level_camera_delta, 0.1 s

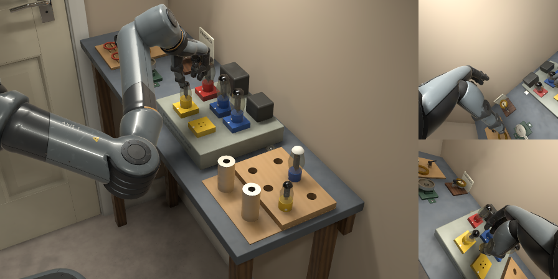R -47 754 1175, 3 100 1, 65 -3 76, 33, tips 16 22 124, 26 71 125, 6 72 125, -13 40 67. L -119 500 1397, 0 100 0, -93 0 -37, 96, tips 17 13 122, 29 -106 123, 6 -107 125, -18 -107 121. Camera 898, 0 63 78, 100 0 0

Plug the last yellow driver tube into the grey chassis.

R528501460500490501500t500500500i500500500m500500500r500500500 L501500499500500500500
